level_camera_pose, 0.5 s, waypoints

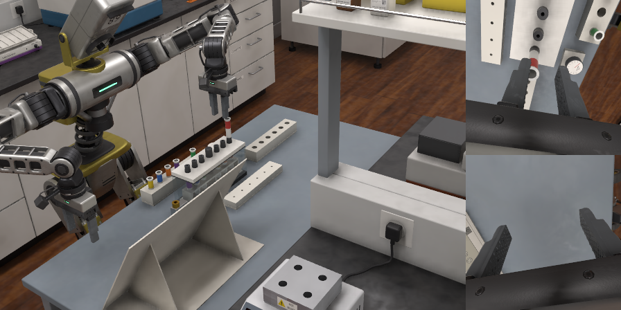R -452 950 1265, 0 100 0, -79 0 61, 80. L -96 839 1678, 0 100 0, -80 0 60, 29. Base. Camera 1071, -3 51 86, 100 7 0
R387738566500600500421500561080 L476710669500600500420500560029 B500500500

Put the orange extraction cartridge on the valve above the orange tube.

R387738566499600500421499561081 L437732658
